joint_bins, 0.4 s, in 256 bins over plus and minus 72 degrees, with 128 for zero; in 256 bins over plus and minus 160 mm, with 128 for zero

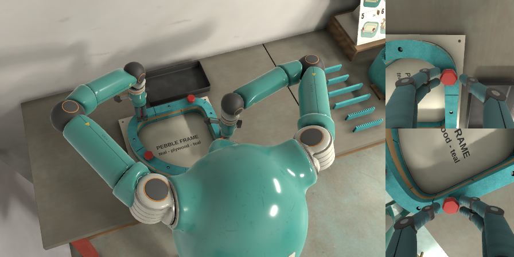R joints 83 50 -75 137 -101 88 -53, 281 -97 97, 1 -1 -100, 92 -40 1, 36, tips 0 -27 146, 12 26 147, -12 26 147. L joints 99 54 -95 94 -82 70 56, 495 164 97, 0 0 -100, 100 -5 0, 36, tips 0 27 145, 12 -26 147, -12 -26 147. Torso joints 474. Base. Camera -313 289 1325, 47 -20 -86, -33 -94 4

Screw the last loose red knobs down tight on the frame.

133 130 123 129 129 123 39 74 128 128 128 128 128 128 128 128 128 131 129 125 129 130 126 218 72 128 128 128 128 128 128 128 128 128 128 128 128 128
